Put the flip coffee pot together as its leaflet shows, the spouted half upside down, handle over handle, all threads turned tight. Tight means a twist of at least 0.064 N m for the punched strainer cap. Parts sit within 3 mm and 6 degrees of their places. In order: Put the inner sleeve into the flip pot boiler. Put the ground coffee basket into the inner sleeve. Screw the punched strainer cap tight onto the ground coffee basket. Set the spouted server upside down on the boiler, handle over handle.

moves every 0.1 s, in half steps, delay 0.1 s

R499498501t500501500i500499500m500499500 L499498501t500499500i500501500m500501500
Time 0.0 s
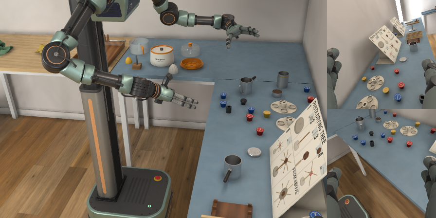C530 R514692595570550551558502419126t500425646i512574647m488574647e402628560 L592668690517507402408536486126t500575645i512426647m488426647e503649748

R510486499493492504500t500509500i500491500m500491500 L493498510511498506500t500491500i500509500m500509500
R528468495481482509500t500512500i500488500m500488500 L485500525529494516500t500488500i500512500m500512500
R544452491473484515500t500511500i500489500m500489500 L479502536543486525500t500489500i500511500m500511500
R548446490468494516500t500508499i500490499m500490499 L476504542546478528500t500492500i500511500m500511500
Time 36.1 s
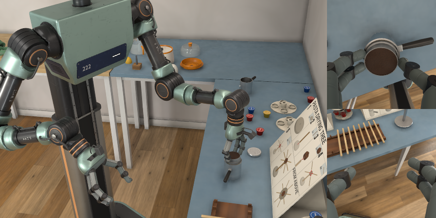C530 R460692460566564461449500414083t500449645i512550647m488550647e350672512 L560726539500600500434500425051t500535645i512467647m488466647e501677593

Lt500507500i500493500
hold
hold
L500482503
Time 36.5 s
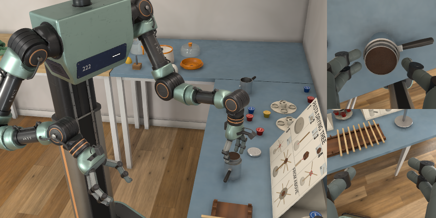C530 R460692460566564461449500414083t500449645i512550647m488550647e350672512 L560726539500600500434500425065t500541645i512460646m488460647e501677593

L503458506500498500500i500499500
L519452526494476494500t500507500i500492500m500493500
L542470556489446486500
L560496581483422483500t500506500
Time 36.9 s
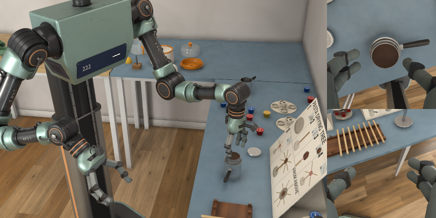C530 R460692460566564461449500414083t500449645i512550647m488550647e350672512 L562719542503600498443500418071t500545645i512456647m488457647e503677594

L570512591483414485500m500497500
L570526588486414494500
L567540585489412500500
L562550579493414507500
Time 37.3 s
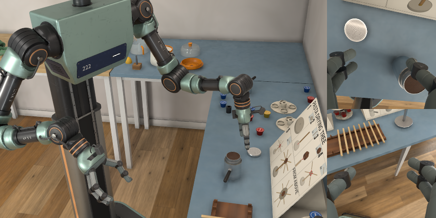C530 R460692460566564461449500414083t500449645i512550647m488550647e350672512 L577722559514599493499493400079t500549645i512452646m488453647e508678612

L555556569495422513500
L544552549501442518500
L530546526506468524500
L514530506507488519500
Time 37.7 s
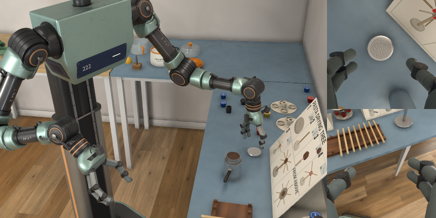C530 R460692460566564461449500414083t500449645i512550647m488550647e350672512 L587734572506600497547495412080t500549645i512452646m488452647e516674619

hold
L497502500501500501500
hold
hold
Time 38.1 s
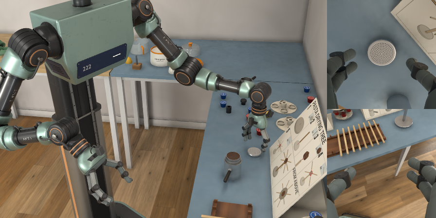C530 R460692460566564461449500414083t500449645i512550647m488550647e350672512 L589737572500600500549500413080t500549645i512452646m488452647e521670613

hold
hold
hold
L499498499
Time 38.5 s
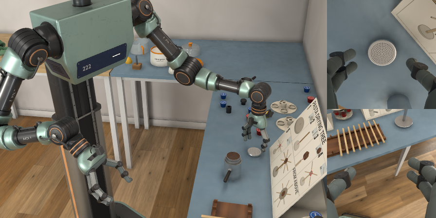C530 R460692460566564461449500414083t500449645i512550647m488550647e350672512 L589737572500600500549500413080t500549645i512452646m488452647e521670613

hold
hold
L497500500t500498500i500501500m500501500
L497516500t500495500i500505500m500505500
L497532500503500500500
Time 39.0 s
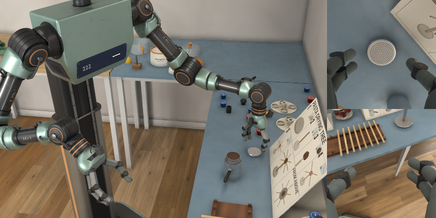C530 R460692460566564461449500414083t500449645i512550647m488550647e350672512 L588737572500600500549500413079t500549645i512452646m488452647e521670613

L497540500t500499500i500501500m500501500
L499536499t500496500i500503500m500503500
L499528499t500496500i500507500m500507500
L499518501500500500500t500489500i500512500m500512500
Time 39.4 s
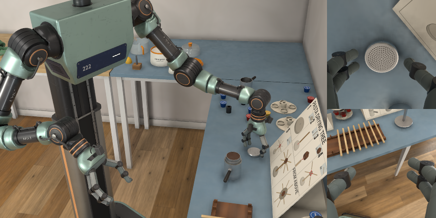C530 R460692460566564461449500414083t500449645i512550647m488550647e350672512 L588745572499600501549501413072t500545645i512456646m488456647e521670610

L499508501t500497500i500503500m500503500
L499502501t500491499i500506499m500506499
Lt500485497i500510498m500510498
hold
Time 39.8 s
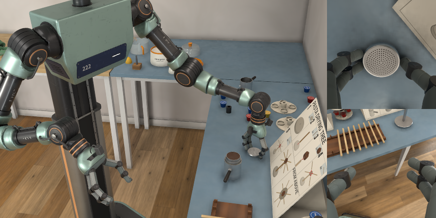C530 R460692460566564461449500414083t500449645i512550647m488550647e350672512 L588747571500600501549501413058t500538645i512463646m488463647e521669608

Lt500486498i500511499m500510499
Lm500511499
hold
hold
L497478503
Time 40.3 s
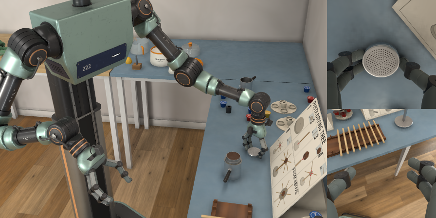C530 R460692460566564461449500414083t500449645i512550647m488550647e350672512 L588747571500600501549501413052t500535645i512466646m488466646e521670608

L497452503
L497426500
L490416496
L482408487499500499500
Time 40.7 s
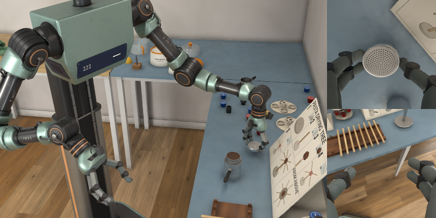C530 R460692460566564461449500414083t500449645i512550647m488550647e350672512 L588737571500600501549501413052t500535645i512466646m488466646e520670611

L472408477
L457424461497500497500
L442444445496500496500
L430470435496500496500
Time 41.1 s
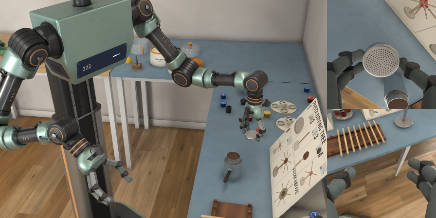C530 R460692460566564461449500414083t500449645i512550647m488550647e350672512 L581720565502600499549498413052t500535645i512466646m488466646e518672613

L425488430494500497500
L423498427494500497500
L425500430494502494500
L425500430494502494500
